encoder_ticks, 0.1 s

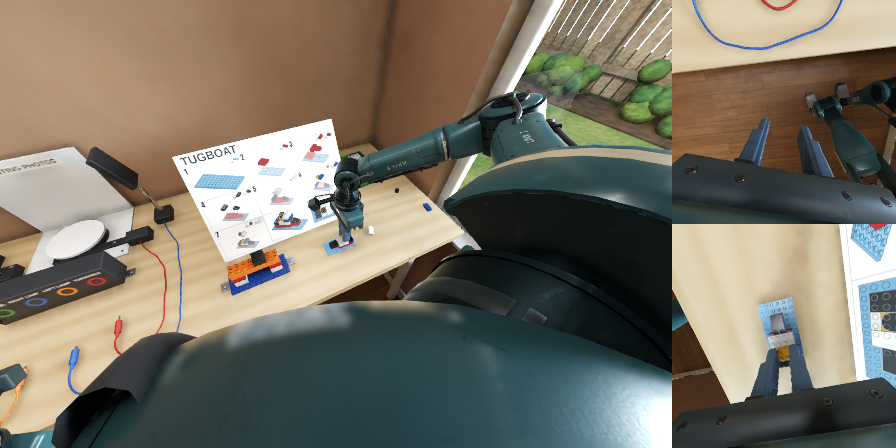R joints 78 64 -109 105 -99 63 -33, 388 -309 820, -5 6 -100, 97 -23 -6, 15. L joints 94 77 -124 132 70 -67 -153, 294 299 869, 0 -2 -100, -52 -85 2, 38. Torso joints 430. Base. Head -38 51. Camera 89 -46 1352, 50 -39 -77, -61 -79 0
2935,2774,812,3246,918,2763,1671,15,3118,2920,635,3546,2847,1291,309,38,430,0,0,2048,1619,2623

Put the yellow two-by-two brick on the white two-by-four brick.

2931,2764,799,3267,851,2763,1729,0,3119,2918,636,3545,2849,1290,310,38,429,0,0,2048,1619,2623
